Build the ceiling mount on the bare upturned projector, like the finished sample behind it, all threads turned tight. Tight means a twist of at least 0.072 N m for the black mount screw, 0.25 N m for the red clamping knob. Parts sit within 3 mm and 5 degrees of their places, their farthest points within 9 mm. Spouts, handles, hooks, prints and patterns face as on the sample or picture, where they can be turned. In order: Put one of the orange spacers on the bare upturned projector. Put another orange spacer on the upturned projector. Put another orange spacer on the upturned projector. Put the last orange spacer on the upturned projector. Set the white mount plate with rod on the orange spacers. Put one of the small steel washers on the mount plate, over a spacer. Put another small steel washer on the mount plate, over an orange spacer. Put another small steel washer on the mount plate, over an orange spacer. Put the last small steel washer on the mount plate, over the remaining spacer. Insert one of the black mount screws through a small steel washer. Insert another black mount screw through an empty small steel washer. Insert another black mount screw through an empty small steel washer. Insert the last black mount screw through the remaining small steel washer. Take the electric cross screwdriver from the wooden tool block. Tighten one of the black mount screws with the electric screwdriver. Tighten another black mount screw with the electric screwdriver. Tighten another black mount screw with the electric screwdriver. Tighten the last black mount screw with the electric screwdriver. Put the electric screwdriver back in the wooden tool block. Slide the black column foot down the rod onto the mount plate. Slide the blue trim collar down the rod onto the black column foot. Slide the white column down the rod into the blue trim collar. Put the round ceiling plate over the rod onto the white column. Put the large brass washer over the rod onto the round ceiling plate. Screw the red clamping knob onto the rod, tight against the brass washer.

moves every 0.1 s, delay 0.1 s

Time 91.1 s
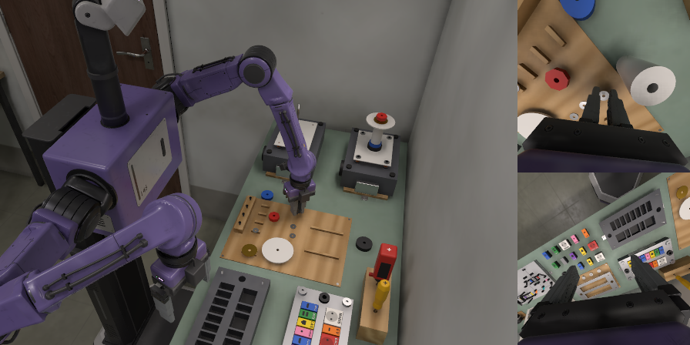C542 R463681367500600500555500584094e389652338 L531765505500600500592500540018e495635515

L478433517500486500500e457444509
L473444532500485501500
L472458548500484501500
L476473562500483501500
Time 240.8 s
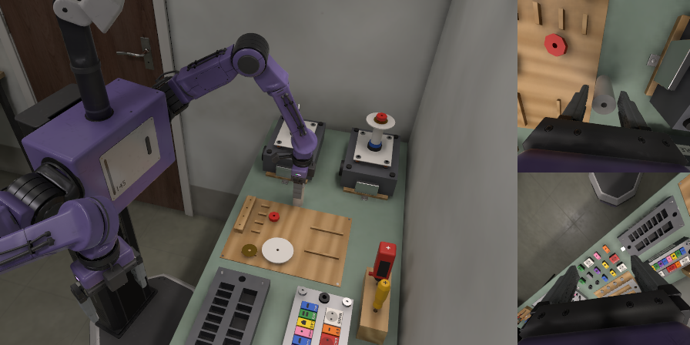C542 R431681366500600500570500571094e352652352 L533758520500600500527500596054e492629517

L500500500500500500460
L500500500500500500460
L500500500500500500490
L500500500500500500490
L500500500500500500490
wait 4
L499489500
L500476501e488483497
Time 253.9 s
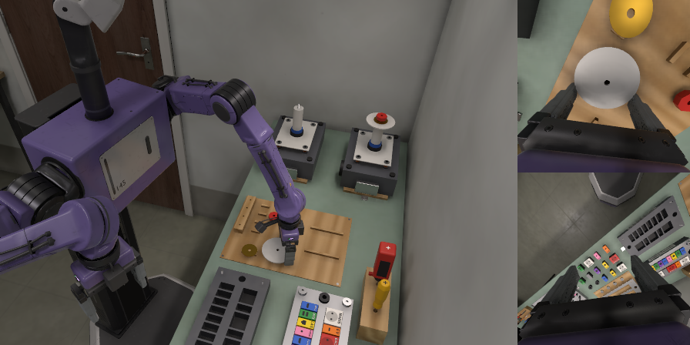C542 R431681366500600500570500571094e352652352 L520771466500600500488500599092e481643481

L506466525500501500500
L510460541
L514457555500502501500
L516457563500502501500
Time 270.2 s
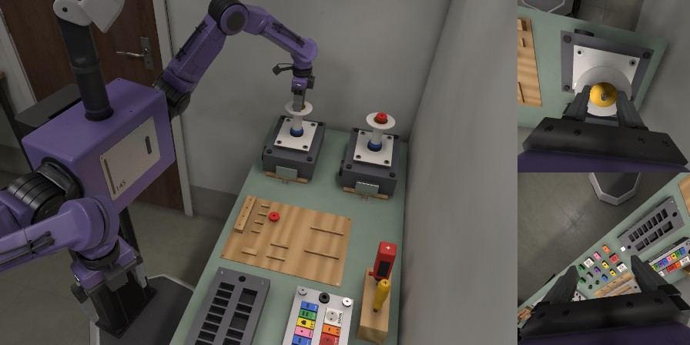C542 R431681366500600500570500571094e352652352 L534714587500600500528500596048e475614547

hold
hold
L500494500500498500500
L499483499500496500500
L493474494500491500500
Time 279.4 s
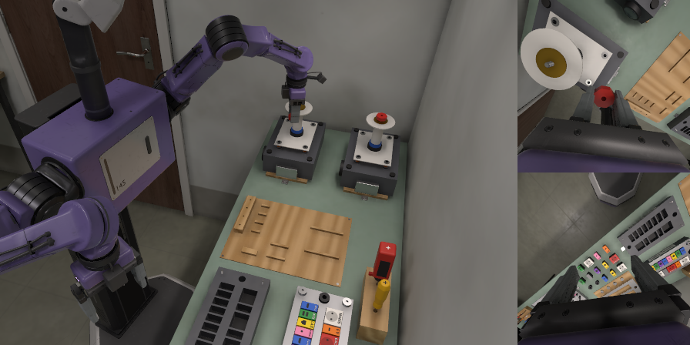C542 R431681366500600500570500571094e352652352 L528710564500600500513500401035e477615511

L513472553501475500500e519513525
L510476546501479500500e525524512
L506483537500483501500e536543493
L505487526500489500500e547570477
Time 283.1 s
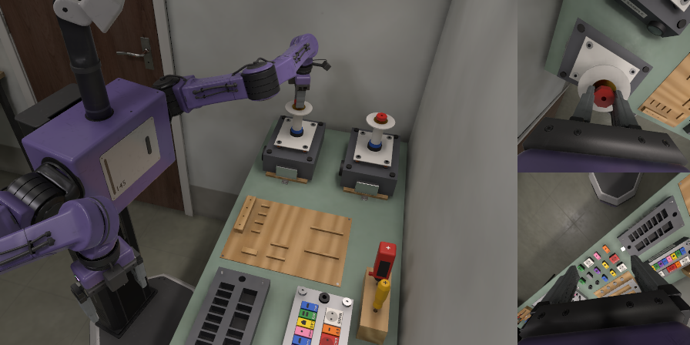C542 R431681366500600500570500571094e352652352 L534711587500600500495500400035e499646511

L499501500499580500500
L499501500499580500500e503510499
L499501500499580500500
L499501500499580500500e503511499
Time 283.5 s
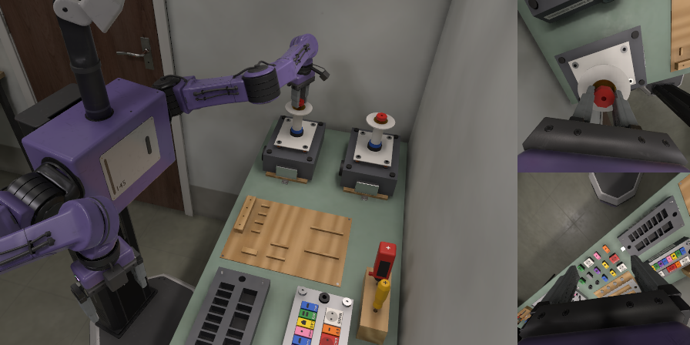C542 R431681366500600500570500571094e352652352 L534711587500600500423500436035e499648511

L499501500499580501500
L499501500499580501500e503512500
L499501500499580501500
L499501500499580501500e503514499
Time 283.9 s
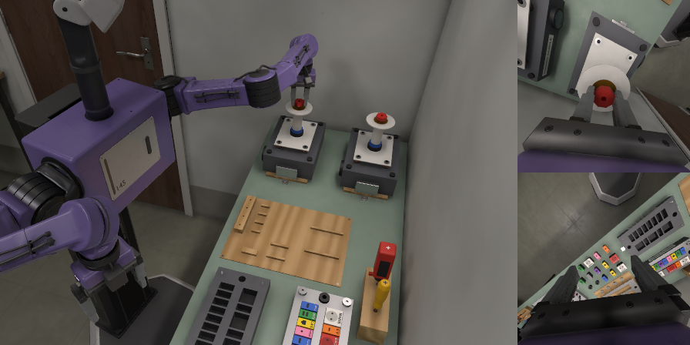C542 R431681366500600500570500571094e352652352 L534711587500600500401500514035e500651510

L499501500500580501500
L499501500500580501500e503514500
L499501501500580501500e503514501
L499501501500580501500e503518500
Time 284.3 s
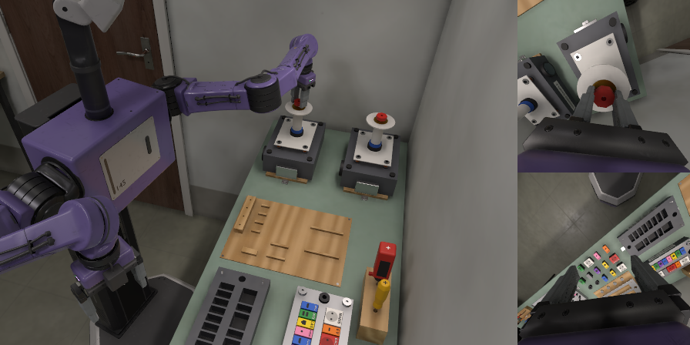C542 R431681366500600500570500571094e352652352 L534711587500600500444500583035e500655510

L499501501500580501500
L499501501500580501500e503519501
L499501501500580501500
L499501501500580501500e502518501
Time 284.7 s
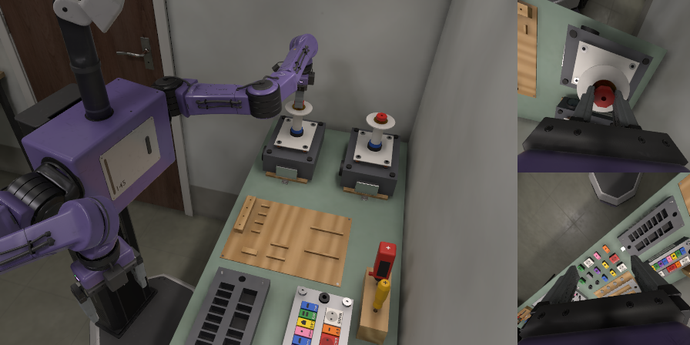C542 R431681366500600500570500571094e352652352 L534711587500600500523500597035e501659510

L499501500500580501500e502520501
L499501500500580501500
L499501500500580501500e502522502
L499501500500580500500
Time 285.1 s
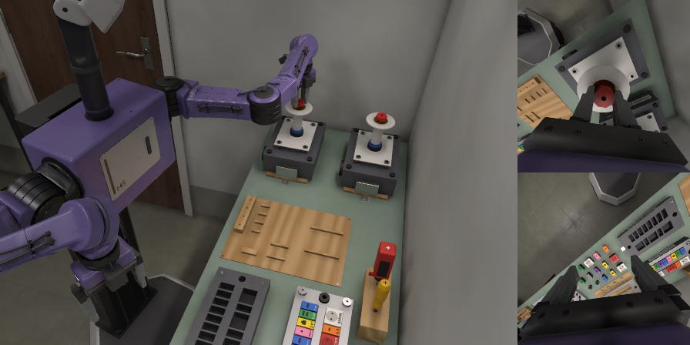C542 R431681366500600500570500571094e352652352 L534711587500600500588500548035e502664510

L499501500500580500500e501523504
L499501500500580500500
L499501500500580500500e500524504
L499501500500576500500e500526507
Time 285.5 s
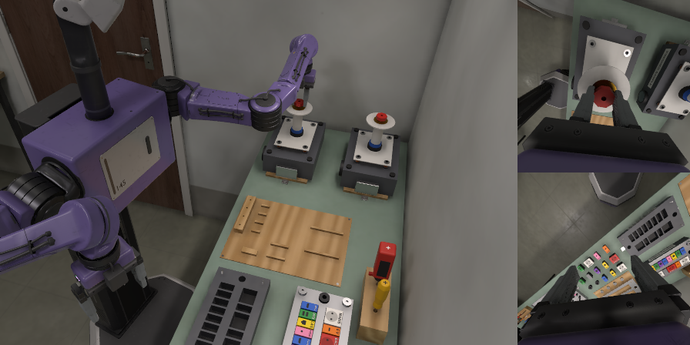C542 R431681366500600500570500571094e352652352 L534712587500600500594500467035e502670510

L499501500500556500500
L499501500500534500500
hold
hold
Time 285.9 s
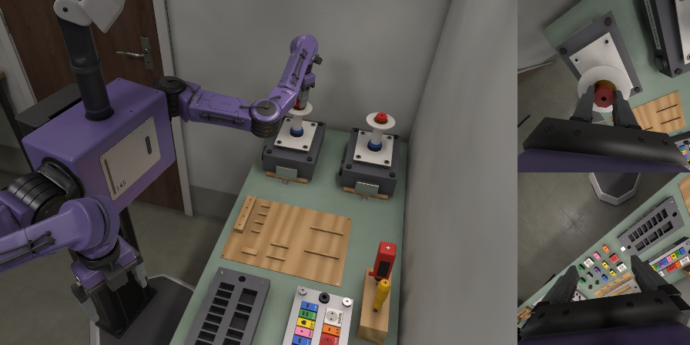C542 R431681366500600500570500571094e352652352 L534712587500600500554500416035e502676512

hold
hold
L500500500
hold
hold
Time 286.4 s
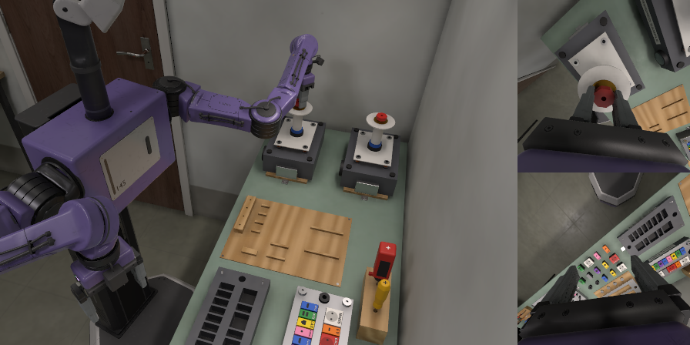C542 R431681366500600500570500571094e352652352 L534712587500600500550500413035e502677512

hold
L500500500500500500513
hold
L500500500500498500500
L499500500500482500500
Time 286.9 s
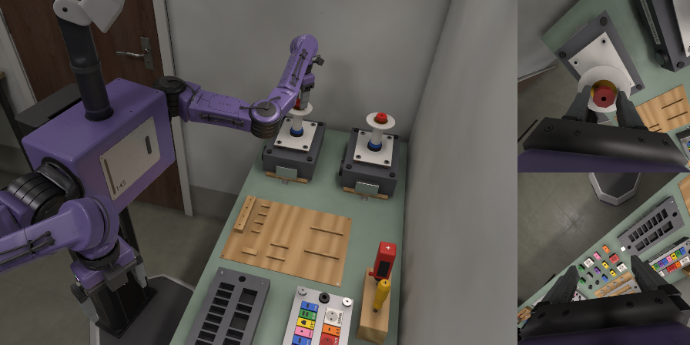C542 R431681366500600500570500571094e352652352 L534712587500600500550500413048e502677512

L499500500500461500500e500490496
L499500500500442500500
L500500500500431500500e500482495
L500500500500427500500
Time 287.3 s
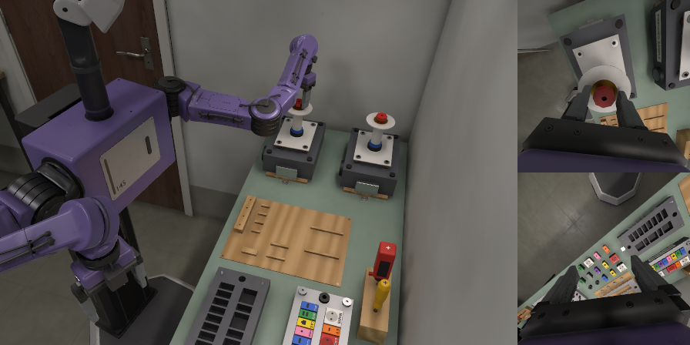C542 R431681366500600500570500571094e352652352 L534712587500600500579500439048e502675511

L500500501501426501500e500483497
L500500501501426501500
L500500500501426501500e499484497
L500500500500425500500
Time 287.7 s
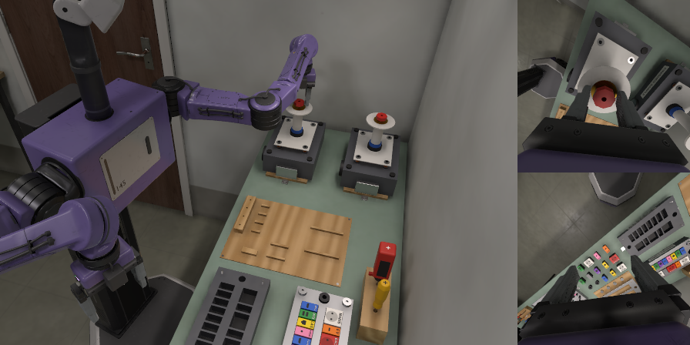C542 R431681366500600500570500571094e352652352 L534712587499600500599501512048e502669510

L500500500500425500500e499484499
L500500500500425500500
L500500500501425500500e498484498
L500500500501425500500e498484499
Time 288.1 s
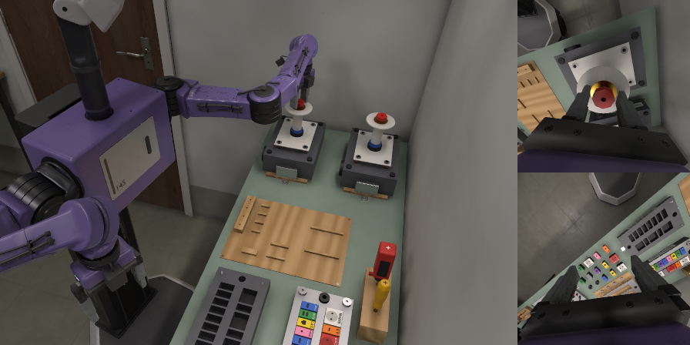C542 R431681366500600500570500571094e352652352 L534712587500600500562501578048e502663510

L500499500501425500500e498487499
L500499499500425500500
L500499499500425500500e498486501
L500500500500425500500
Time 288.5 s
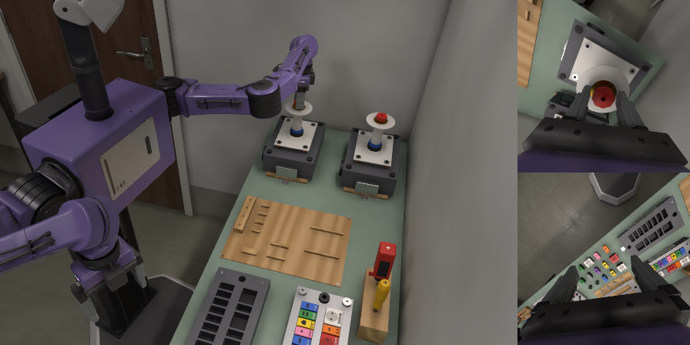C542 R431681366500600500570500571094e352652352 L534712587500600500488500599048e501658510

L500500500500426500500e498488501
L500500500500426500500
L500500500500425500500e498490501
L500500500500425500500
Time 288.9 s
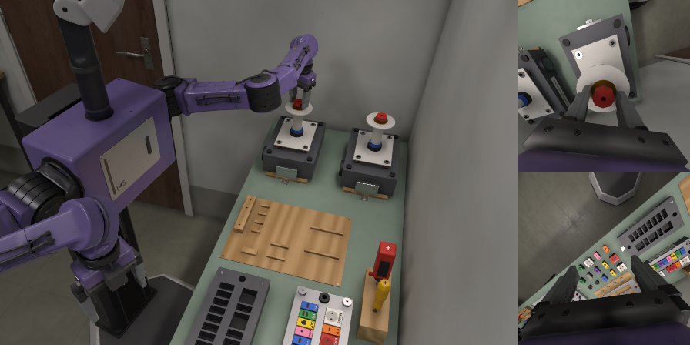C542 R431681366500600500570500571094e352652352 L534712587500600500422500562048e500654510

L500500500500425500500e498492501
L500500500500425500500
L500500500500425500500e498492501
L500500500501425500500
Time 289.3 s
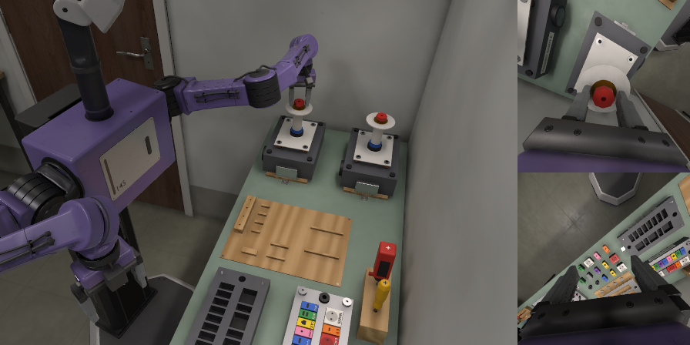C542 R431681366500600500570500571094e352652352 L534712587500600500401500489048e500651510

L500499500501425500500e499493502
L500499500501425500500
L500500500500427500500e499494502
L500500500500443500500
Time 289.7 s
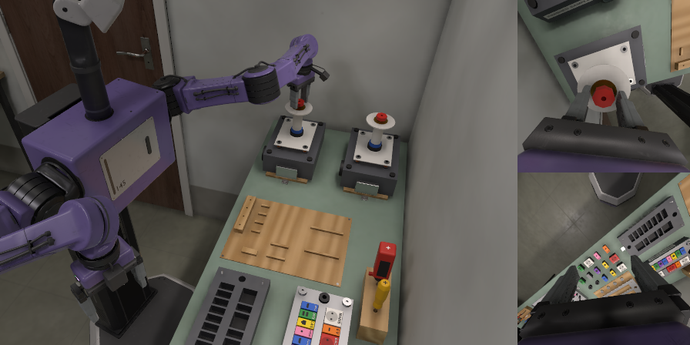C542 R431681366500600500570500571094e352652352 L534712587500600500438500422048e499648511

L500500500500464500500
hold
hold
hold
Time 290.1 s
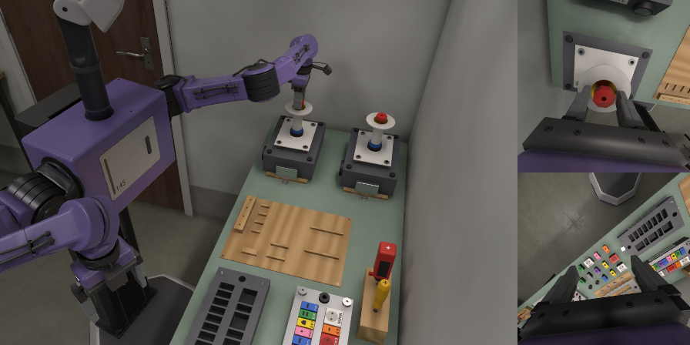C542 R431681366500600500570500571094e352652352 L534712587500600500474500404048e499647511

hold
L500500500500500500460
L500500500500500500460
L500500500500500500490
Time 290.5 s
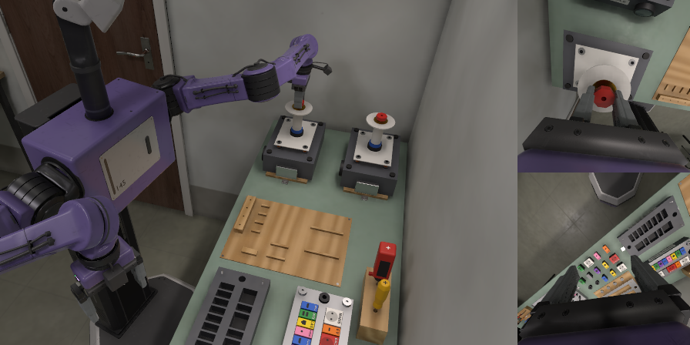C542 R431681366500600500570500571094e352652352 L534712587500600500475500403035e499647511

L500500500500500500490
L500500500500502500490
L500500500500518500500e501503500
L500500500500540500500
L500500500500559500500e502507499
L500500500500569500500
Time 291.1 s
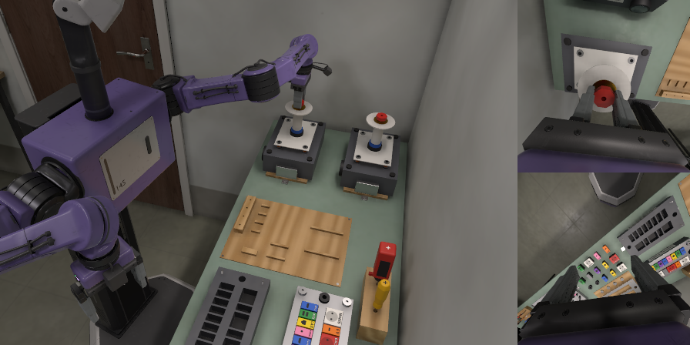C542 R431681366500600500570500571094e352652352 L534712587500600500461500408035e499647511

L499500500499573500500e502510498
L499500500499575500500
L499500500499576500500e502511497
L499500500499576500500
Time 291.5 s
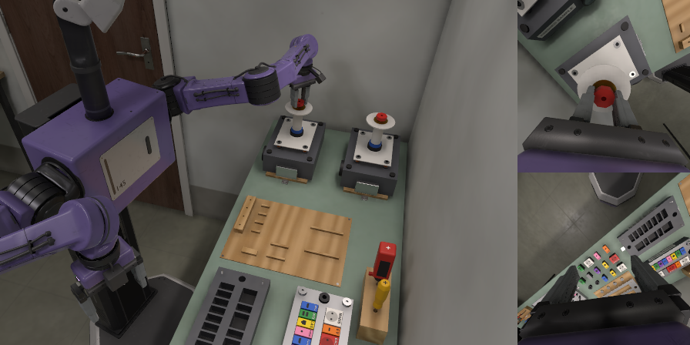C542 R431681366500600500570500571094e352652352 L534712587500600500409500458035e499649511

L499500500499576500500e503511500
L499500500499576500500
L499500500500575500500e503512500
L499500500500576501500
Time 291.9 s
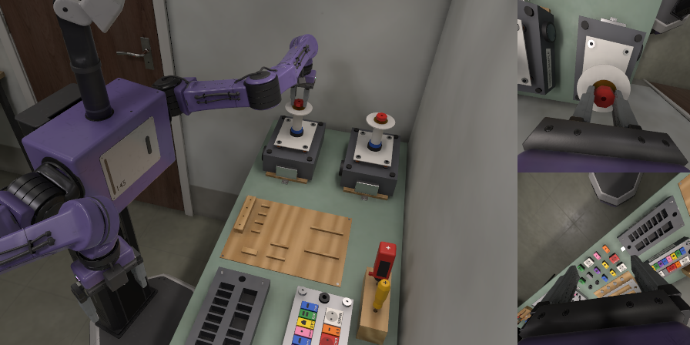C542 R431681366500600500570500571094e352652352 L534712587500600500406500535035e500652510

L499500500500576501500e503514500
L499500500500576501500
L499500500500576501500e503517500
L499500500500576501500
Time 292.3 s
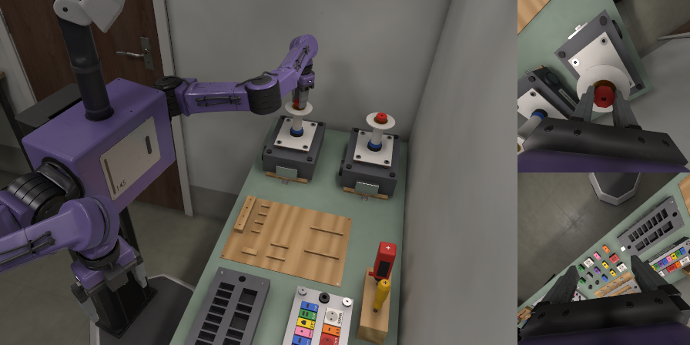C542 R431681366500600500570500571094e352652352 L534712587500600500459500591035e501656510

L499500500500576500500e502517499
L499500500500576500500
L499500501500575501500e502517501
L499500501500575501500e502517502
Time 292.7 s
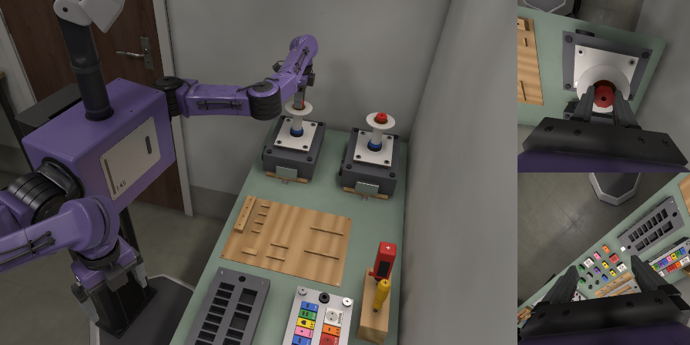C542 R431681366500600500570500571094e352652352 L534712587500600500537500593035e501660509

L499500501500576500500e502520502
L499500501500576500500
L499500501500576500500e502519502
L499500501500576500500
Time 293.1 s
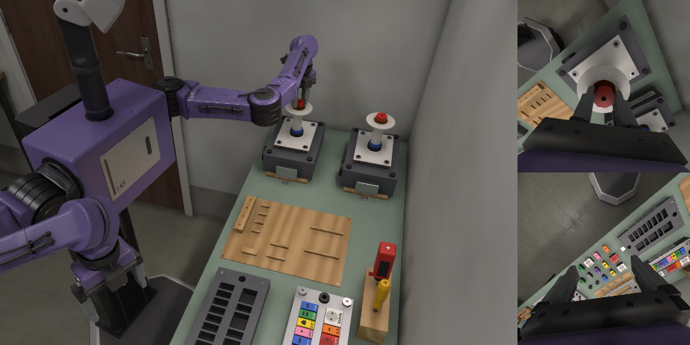C542 R431681366500600500570500571094e352652352 L534712587500600500592500539035e502666510

L499500501500576500500e501522505
L499500501500575500500
L500500501500571500500
L500500501500566500500e500520506
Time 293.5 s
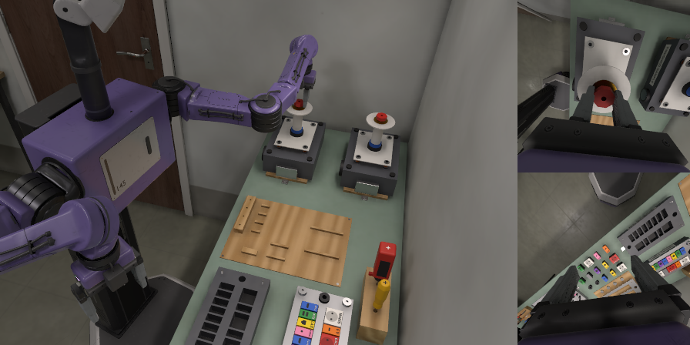C542 R431681366500600500570500571094e352652352 L534712587500600500593500462035e502671511

L500500501500557500500e499529509
L500500501500540500500
hold
hold
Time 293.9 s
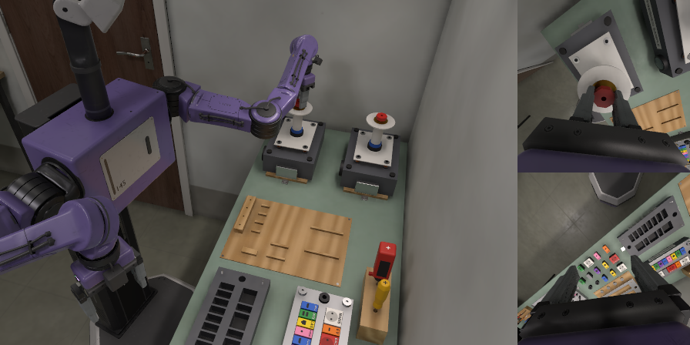C542 R431681366500600500570500571094e352652352 L534712587500600500553500415035e502678512

hold
hold
hold
L500500501500500500513
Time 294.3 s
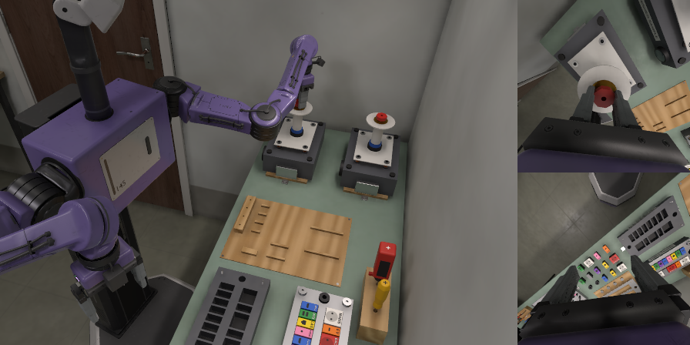C542 R431681366500600500570500571094e352652352 L534712587500600500545500411035e502680513

hold
hold
hold
L500500499500494500500
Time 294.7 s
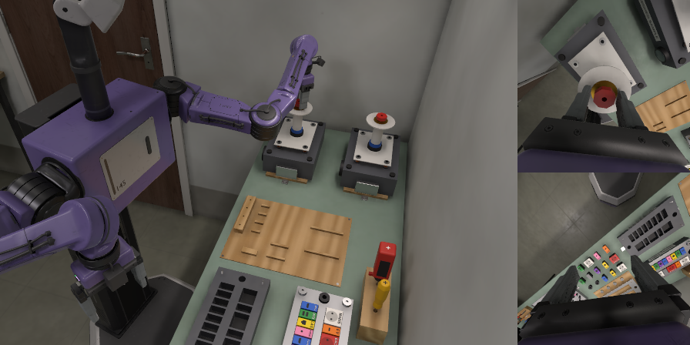C542 R431681366500600500570500571094e352652352 L534712587500600500545500411048e502680513

L499500499500474500500e500495497
L499500500500453500500
L499500500501437500500
L500500500501429500500
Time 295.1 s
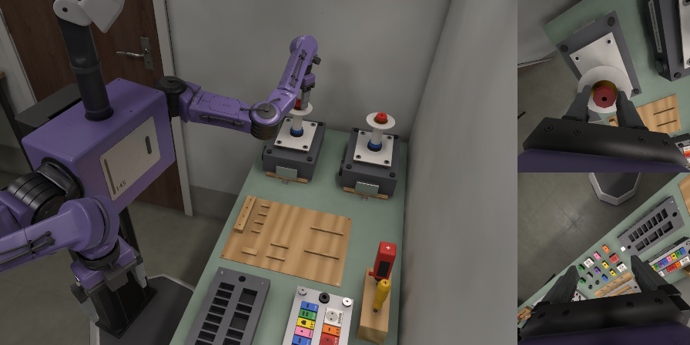C542 R431681366500600500570500571094e352652352 L534712587500600500568500427048e502679513

L500499500501427501500
L500499500500426501500e500476495
L500499500500426500500
L500500500500425500500e499482496
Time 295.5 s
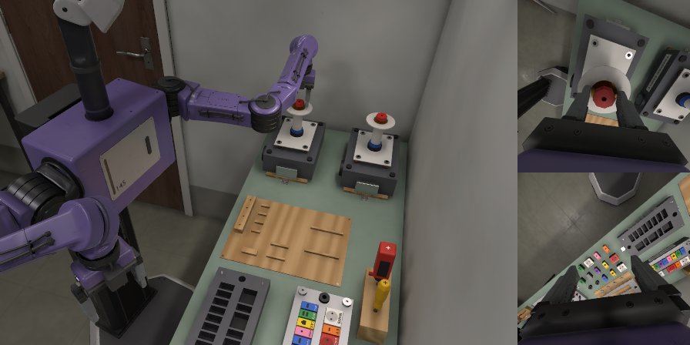C542 R431681366500600500570500571094e352652352 L534712587499600500600501494048e502671511

L500500500500425500500
L500500500500425500500e499482499
L500500500500425501500
L500500500501425501500e498485498
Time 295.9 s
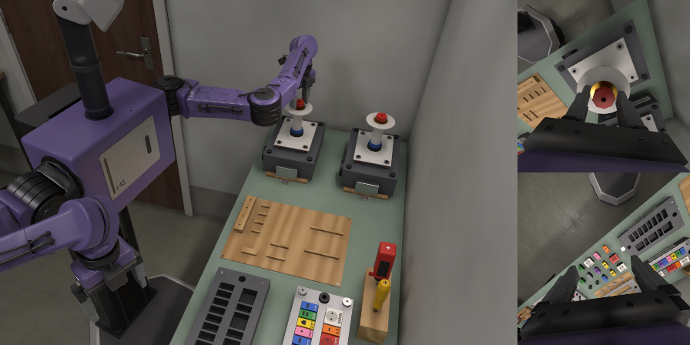C542 R431681366500600500570500571094e352652352 L534712587500600499575500566048e502665510

L500499499501425501500
L500500500501426500500e498487498
L500499500500426500500e498486500
L500500500500425500500
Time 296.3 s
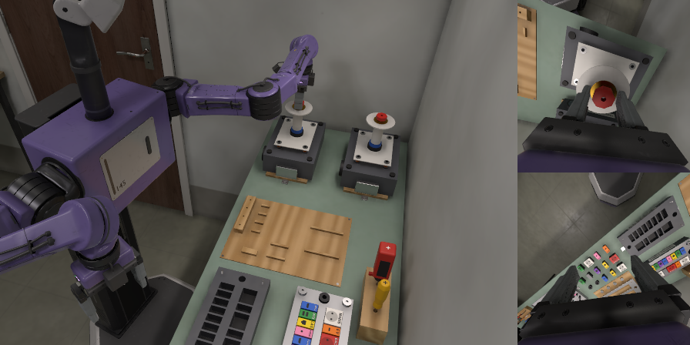C542 R431681366500600500570500571094e352652352 L534712587499600500506500600048e501660510

L499500500500425500500e498487501
L500500500500425500500
L500500500501425500500e498489500
L500499500500425500500e498489501
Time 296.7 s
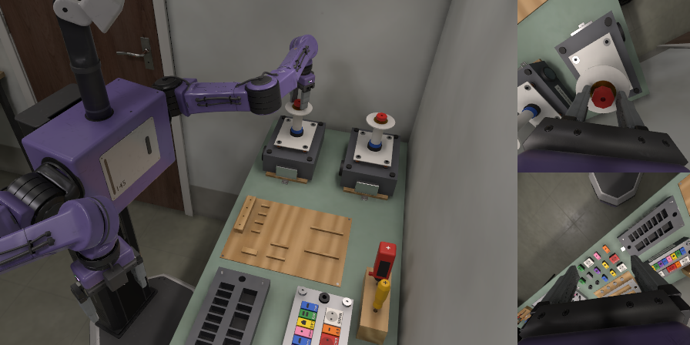C542 R431681366500600500570500571094e352652352 L534712587500600500434500575048e501656510

L500500500500425500500
L500500500500425500500e498490501
L500500500501425500500
L500500500500432500500e498493500
